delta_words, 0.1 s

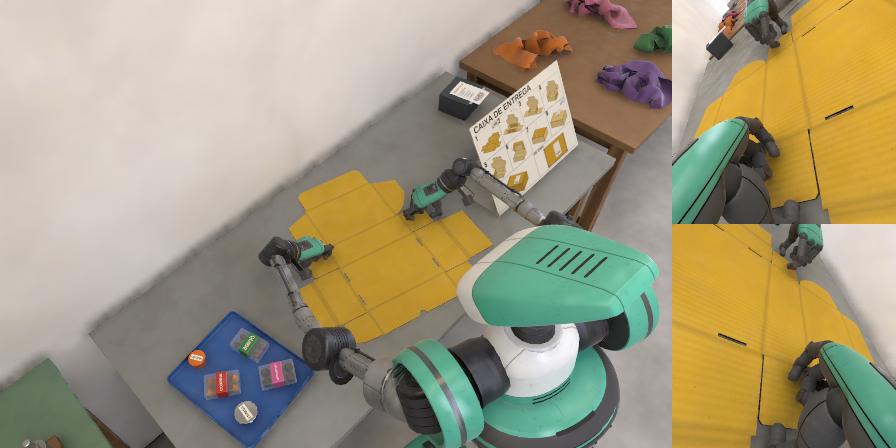R 164 1379 1097, -9 100 -1, -98 -9 -17, 31, tips 15 15 108, 16 78 108, 6 44 74, -10 40 66, -21 39 59. L -150 1378 938, 6 100 7, -73 9 -68, 32, tips 15 -14 108, 16 -78 108, 6 -44 74, -10 -40 66, -22 -39 60. Base. Camera 1378, -6 78 62, 100 7 0

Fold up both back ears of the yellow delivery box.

R left 8 up 2 near 1 ccw 2 tipright 5 close 15t501504498i500500500m500500500r500500500l500500500 L right 5 up 2 away 4 tipnear 3 tipleft 3 close 15t503494498i499500500m500500500r500500500l500500500 B500500500
